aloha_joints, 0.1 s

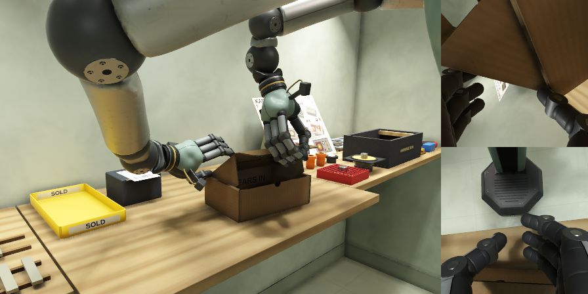R joints 101 -1 -112 83 -74 41 80, 403 47 171, -47 -2 -88, -3 100 -1, 18, tips 0 -18 145, 23 17 147, 0 17 147, -23 17 147. L joints 63 50 -98 79 -2 44 22, 606 120 121, 19 -95 -25, 53 31 -79, 63, tips 0 36 145, 23 -50 146, 0 -45 146, -23 -44 146. Torso joints 774. Base. Camera -65 597 321, 79 -58 -19, -59 -81 0
[1.104, 0.871, -1.705, 1.375, -0.039, 0.770, 0.384, 0.50, 0.000, 0.036, 0.145, 0.023, -0.050, 0.146, 0.000, -0.045, 0.146, -0.023, -0.044, 0.146, 1.759, -0.020, -1.949, 1.450, -1.297, 0.714, 1.405, 0.14, 0.000, -0.018, 0.145, 0.023, 0.017, 0.147, 0.000, 0.017, 0.147, -0.023, 0.017, 0.147, 0.774, 0.000, 0.000, 0.000]

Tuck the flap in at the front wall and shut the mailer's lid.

[1.097, 0.870, -1.710, 1.369, -0.045, 0.775, 0.388, 0.60, 0.000, 0.047, 0.144, 0.023, -0.047, 0.147, 0.000, -0.047, 0.146, -0.023, -0.047, 0.146, 1.758, -0.019, -1.948, 1.451, -1.294, 0.710, 1.405, 0.14, 0.000, -0.018, 0.145, 0.023, 0.017, 0.147, 0.000, 0.017, 0.147, -0.023, 0.017, 0.147, 0.774, 0.000, 0.000, 0.000]
